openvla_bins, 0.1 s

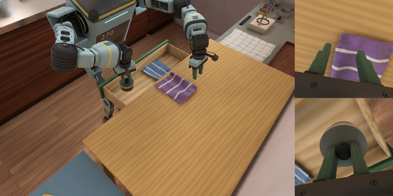R -125 -105 1155, -2 63 78, -89 35 -30, 24. L 282 -132 1097, 13 69 71, -68 58 -44, 46. Base. Camera 1745, 1 -63 -78

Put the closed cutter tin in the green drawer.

125 128 132 128 128 128 0 128 128 128 128 128 128 106 128 128 128
